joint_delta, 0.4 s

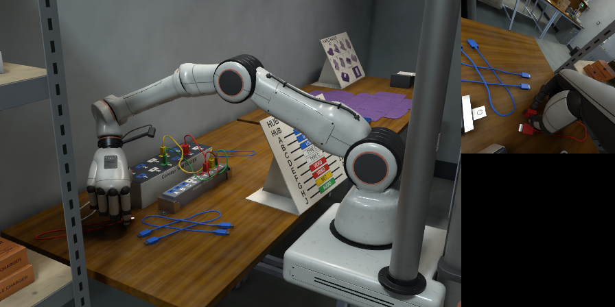R joints -7 60 55 -6 105 -165, 673 167 904, 3 -4 -100, -67 75 -4, 5, tips 20 41 177, 31 72 175, 8 62 105, -14 57 94, -30 56 84. Torso joints 573. Base. Camera -224 1035 1560, 50 -79 -36, -84 -54 1

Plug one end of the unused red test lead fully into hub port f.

R493487523503457522498t501502499i499500500l501500499 B500500500
